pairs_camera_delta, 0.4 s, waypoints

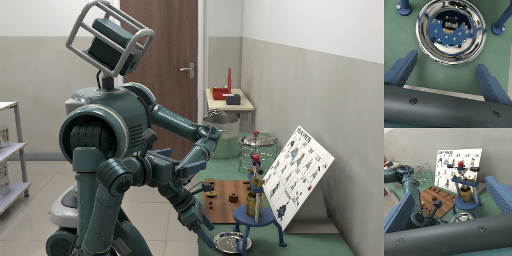R -21 77 949, 67 -12 73, 73 20 -65, 110. L 58 335 1195, 60 78 20, -3 28 -96, 90. Base. Camera 655, 0 -97 -26

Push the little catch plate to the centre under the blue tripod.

R: position x=+0 y=+0 z=+0 | L: position x=+15 y=+15 z=+4 rotation rx=-1.5 ry=-0.6 rz=-5.6 | base forward=+0 left=+0 turn_left=+0.0
